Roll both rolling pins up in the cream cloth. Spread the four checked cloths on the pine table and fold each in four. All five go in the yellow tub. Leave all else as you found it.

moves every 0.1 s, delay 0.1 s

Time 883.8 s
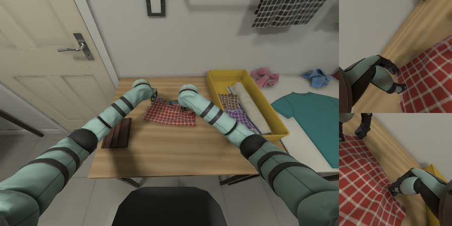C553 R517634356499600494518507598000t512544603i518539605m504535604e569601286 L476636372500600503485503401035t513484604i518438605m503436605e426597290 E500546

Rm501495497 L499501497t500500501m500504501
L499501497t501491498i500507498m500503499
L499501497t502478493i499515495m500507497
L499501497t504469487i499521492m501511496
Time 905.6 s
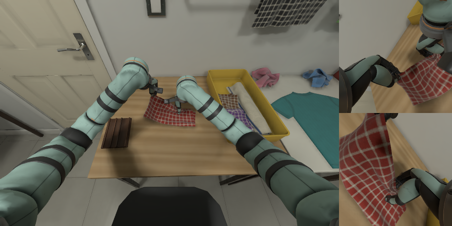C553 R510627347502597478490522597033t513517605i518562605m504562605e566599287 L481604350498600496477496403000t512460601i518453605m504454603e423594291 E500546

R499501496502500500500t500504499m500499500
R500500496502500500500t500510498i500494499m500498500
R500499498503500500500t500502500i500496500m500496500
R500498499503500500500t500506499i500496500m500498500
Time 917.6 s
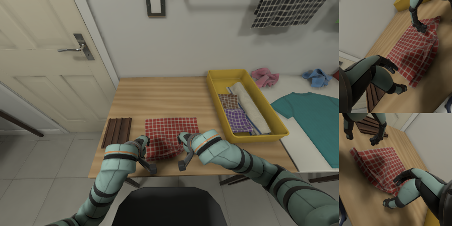C553 R513624296504599490463511592052t512507604i518572605m503572605e584613265 L474624293499600495489495401044t512489605i518432605m503432605e431627234 E500546

hold
hold
R499499505500496500500t500499500i500501500m500501500 L501499504501497500500t500501500i500499500
R497499511499492499500t500498500i500502500m500502500 L503499510502495500500t500502500i500498500m500499500
R497499516497489498500 L505500514502493500500
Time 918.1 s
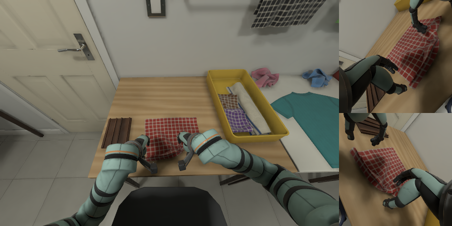C553 R513624296504599490463511592052t512507604i518572605m503572605e584613265 L474624294499600495489495401044t512489605i518432605m503432605e431627235 E500546

R497498519497486498500t500498500i500502500m500502500 L506501516502491500500m500498500
R497498518497485499500t500497500i500502500m500502500 L506502516503492499500
R498499516497485499500i500502500m500502500 L506504514503493500500
R500501513497484498500t500495500i500504500m500504500 L505507512502493500500
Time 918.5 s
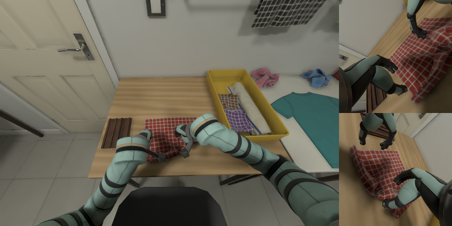C553 R512624304509599487444516581057t512505605i518574605m503574605e585608272 L476625301500600498502498400047t512490605i518431605m503431605e434627239 E500546

R501504511497484497500t500498500i500502500m500502500 L504510511502494500500
R501512508497486497500t500495500i500505500m500505500 L503515509502495500500e487498509
R502518505498489497500 L502519507502497500500
R501517502499493498500 L501515503
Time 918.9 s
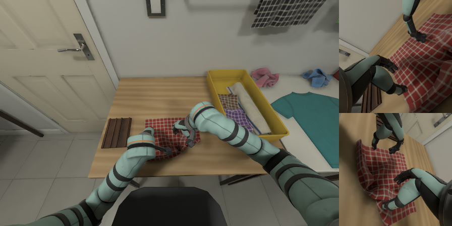C553 R512627310517597485427523565064t512501605i518578605m503578605e585605275 L479631307499600501512501401047t512490605i518431605m503430605e432626243 E500546

R500513499 L500508500
R500506498e498507493 L500503498500499499500
L500500498
L500499499500500500500
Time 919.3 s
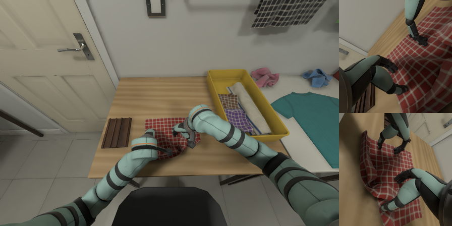C553 R513633310519597485424524560070t512498605i518580605m503580605e585608272 L479636307499600502513502401047t512490605i518431605m503430605e429626244 E500546

hold
hold
L500499499
L500500499
L499501499
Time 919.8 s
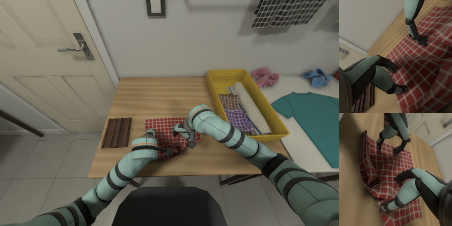C553 R513633310519597485424524560070t512498605i518581605m503580605e585608272 L479636307499600502513502401047t512490605i518431605m503430605e429626244 E500546

L499501499
L500502499t500501500
hold
hold
R503500498
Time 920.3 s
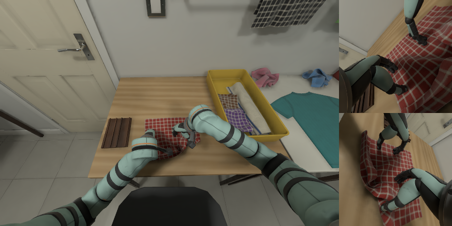C553 R513633310519597485424524560070t512498605i518581605m503580605e585608272 L479637308499600501513501401047t512490604i518431605m503430605e429626244 E500546

R506501496
R509500493 L499501499
R511499491 L499500499t501502500
R512499491
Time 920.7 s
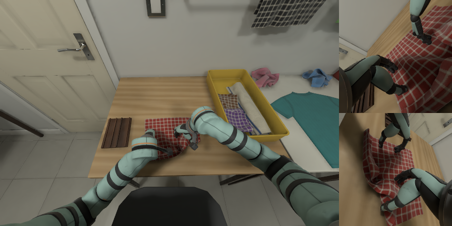C553 R515634309519597485424524560070t512498605i518581605m503580605e587608270 L479637308499600501513501401048t513491604i518431605m503430605e429626244 E500546

R512499491
R512499491 L500501499
R512498491
R513498490
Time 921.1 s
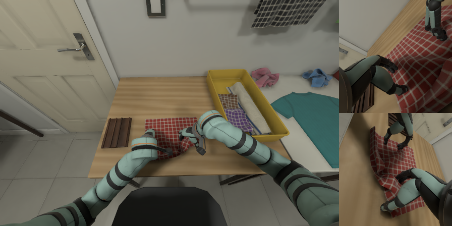C553 R521634305519597485424524560070t512498605i518581605m503581605e593608266 L479637308499600501513501401048t513491604i518431605m503430605e429626244 E500546

R513499491
R512499491
R512499491
R513499491
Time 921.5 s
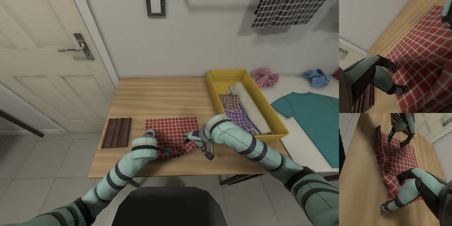C553 R527634301519597485424524560070t512498605i518581605m503581605e598607261 L479637308499600501513501401048t513491604i518431605m503430605e429626244 E500546

R512498491e510499487
R512499491
R512499491
R512499491
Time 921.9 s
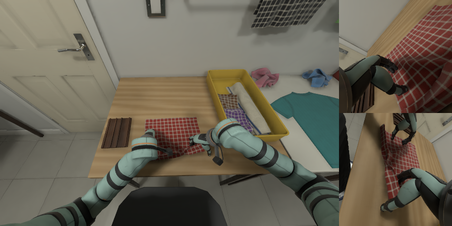C553 R532634297519597485424524560070t512498605i518581605m503581605e603606256 L479637308499600501513501401048t513491604i518431605m503430605e428626244 E500546

R512499491 Lt500502501
R510499492
R506498494
R502498497
